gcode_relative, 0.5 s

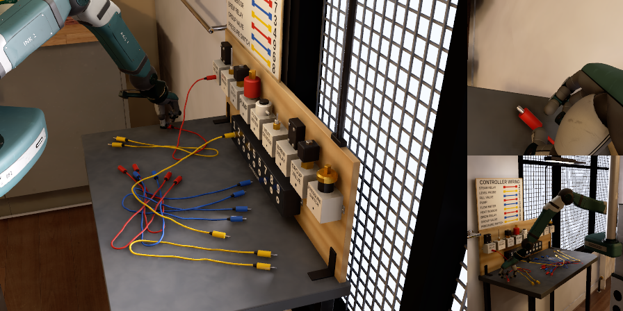R 308 619 12, 11 1 -99, 26 97 3, 11, tips 17 29 106, 17 65 108, 6 43 75. Base. Camera 722 -908 808, -12 86 -50, 99 14 0

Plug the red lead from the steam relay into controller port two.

G91 G1 X0.0 Y0.5 Z-14.0 A0.0 B0.0 C0.0 S9.2
M100 (thumb) 0.0 2.5 -0.2
M100 (index) -0.4 -2.2 0.6
